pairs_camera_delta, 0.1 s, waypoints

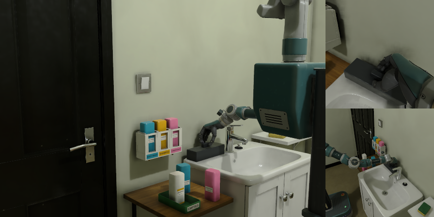R 230 181 1864, -30 95 -1, -71 -22 67, 41, tips 15 17 125, 21 74 126, 4 73 125, -13 73 121, -27 78 109. Base. Camera 1384, -1 -99 -15

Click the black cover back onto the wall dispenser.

position x=+0 y=+10 z=+2 rotation rx=+0.1 ry=+0.0 rz=-0.1 grip=-9 thumb thumb_x=+0 thumb_y=+5 thumb_z=+0 index index_x=+0 index_y=-6 index_z=+0 middle middle_x=+0 middle_y=-3 middle_z=+0 ring ring_x=+0 ring_y=-5 ring_z=+0 little little_x=+0 little_y=-4 little_z=+0 | base forward=+0 left=+0 turn_left=+0.0
